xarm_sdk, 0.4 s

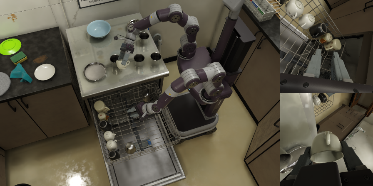R 555 -140 983, 57 62 -55, -18 74 64, 68. L 578 118 768, 68 -36 -64, 26 -70 67, 26. Base. Camera 753 857 2241, -16 -50 -85, -95 31 0
right.set_servo_cartesian([554.8, -139.6, 982.9, 130.3, 32.3, 161.7])
right.set_gripper_position(619)
left.set_servo_cartesian([578.4, 118.3, 768.2, 133.7, -22.8, 42.1])
left.set_gripper_position(235)
base.move(0.0, 0.0, 0.0)

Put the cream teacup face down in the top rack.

right.set_servo_cartesian([605.0, -68.7, 976.7, 109.9, 26.9, 149.9])
right.set_gripper_position(530)
left.set_servo_cartesian([547.6, 100.5, 829.7, 117.6, -13.2, 44.2])
base.move(0.0, 0.2, 0.0)
